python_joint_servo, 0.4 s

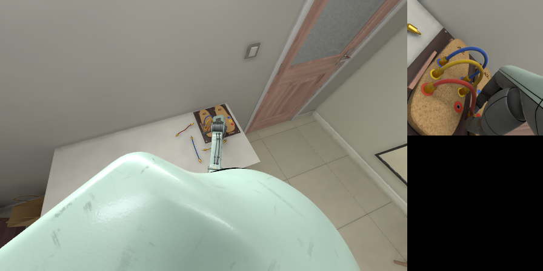R joints -37 9 90 -8 -55 -14, 567 331 875, 27 -15 -95, 68 73 7, 0, tips 19 42 149, 21 70 150, 8 53 77, -13 50 68. Torso joints 758. Base. Head 43 60. Camera 79 45 1721, 37 34 -87, 68 -74 0
arm.servo_j([-0.638, 0.153, 1.568, -0.143, -0.959, -0.236])
arm.gripper.move(0.000)
arm.move_thumb(0.019, 0.042, 0.149)
arm.move_index(0.021, 0.070, 0.150)
arm.move_middle(0.008, 0.053, 0.077)
arm.move_ring(-0.013, 0.050, 0.068)
torso.move(0.758)
base.move(0.000, 0.000, 0.000)
head.move(0.742, 1.049)

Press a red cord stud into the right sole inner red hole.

arm.servo_j([-0.585, 0.153, 1.603, -0.021, -0.992, -0.146])
arm.move_thumb(0.022, 0.062, 0.142)
arm.move_index(0.024, 0.051, 0.143)
arm.move_middle(0.008, 0.054, 0.076)
arm.move_ring(-0.013, 0.051, 0.067)
